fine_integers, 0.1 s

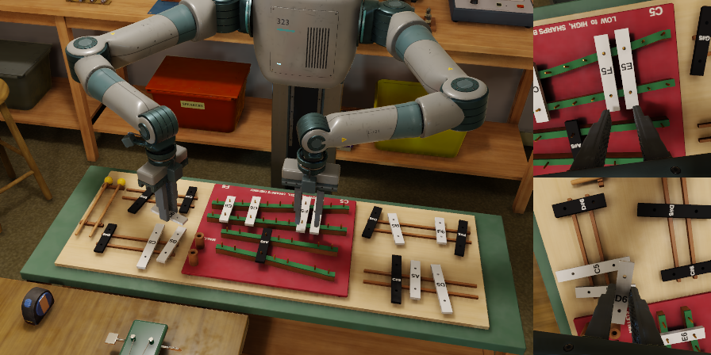R 636 -258 916, 0 -1 -100, -94 35 -1, 21. L 593 82 910, 0 0 -100, 1 100 0, 35. Base. Camera 1650 160 1909, -76 -13 -64, -18 98 1
63631,-25760,91609,17885,-25811,137,2122,59285,8194,91005,-152,-31397,56,3521,0,0,0

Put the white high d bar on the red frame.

60900,-21160,91609,24289,-19866,9,34,61580,15252,91021,-240,-31390,21,3521,-10,20,1
